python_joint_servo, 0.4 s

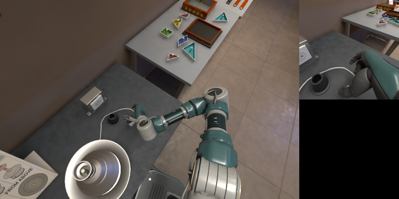R joints -18 72 -16 131 6 -85 148, 400 -375 146, 52 4 -85, 8 -100 0, 49, tips 15 2 124, 15 90 125, 6 43 74, -10 41 66, -22 39 59. Torso joints 717. Base. Camera 254 -113 898, 10 -46 -88, -93 -36 8
arm.servo_j([-0.315, 1.253, -0.279, 2.287, 0.104, -1.491, 2.590])
arm.gripper.move(0.049)
arm.move_thumb(0.015, 0.002, 0.124)
arm.move_index(0.015, 0.090, 0.125)
arm.move_middle(0.006, 0.043, 0.074)
arm.move_ring(-0.010, 0.041, 0.066)
arm.move_little(-0.022, 0.039, 0.059)
torso.move(0.717)
base.move(0.000, 0.000, 0.000)

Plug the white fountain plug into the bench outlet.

arm.servo_j([-0.313, 1.252, -0.280, 2.288, 0.104, -1.492, 2.588])
arm.move_middle(0.006, 0.044, 0.073)
arm.move_little(-0.021, 0.039, 0.058)
base.move(0.005, 0.009, 0.000)
